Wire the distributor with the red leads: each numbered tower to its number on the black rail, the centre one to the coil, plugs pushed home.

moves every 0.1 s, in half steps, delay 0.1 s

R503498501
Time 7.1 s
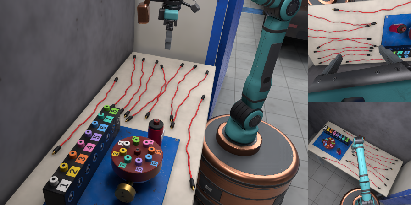C534 R521595499500600500491500400110

B500502500
B498509500
B496519500
B494529500
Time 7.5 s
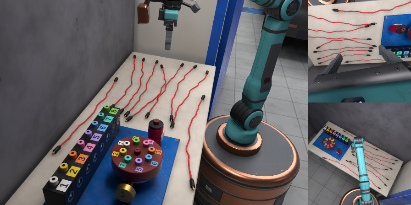C534 R521595497500600500491500400110

B493537499
R502498499 B491545499
B490552499
B489559500
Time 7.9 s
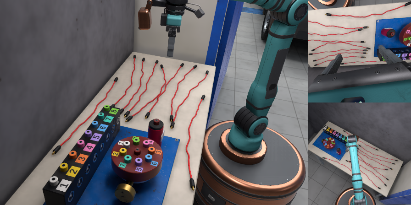C534 R523595481500600500491500400110

B488564500
B487567499
B486569499
B486571499
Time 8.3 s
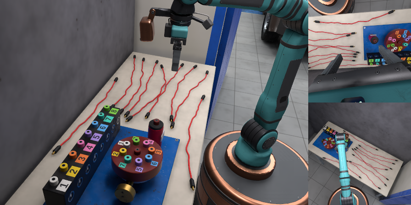C534 R525595454500600500490500400110

B486571500
B487570500
B488567499
B488562499
